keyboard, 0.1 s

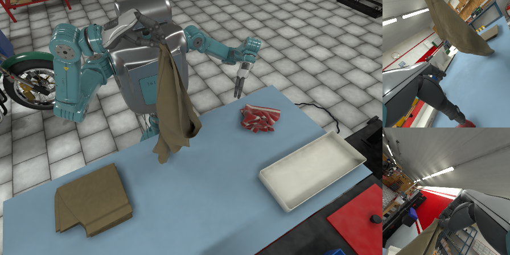R -88 299 505, 81 57 13, 56 -82 9, 0, tips 13 36 124, 21 47 124, 8 49 126. L 214 723 754, -10 94 -32, 27 34 90, 96, tips 15 12 123, 21 -106 124, 4 -106 125. Base. Camera 956, -2 81 59, 100 2 0

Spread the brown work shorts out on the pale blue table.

R> a1 r1 w3 q3
